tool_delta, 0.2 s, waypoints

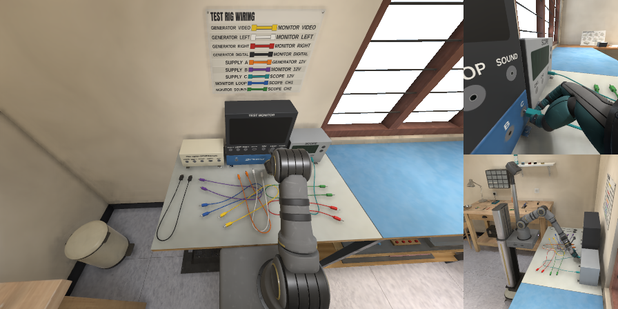R 291 667 611, -1 70 71, 100 0 2, 1, tips 13 29 104, 13 48 106, 6 38 53. Base. Head -3 45. Camera 718, 0 71 71, 100 0 0

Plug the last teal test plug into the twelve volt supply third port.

R501496501500500500499t506532483i507468480m500500500 B500500500 E499500
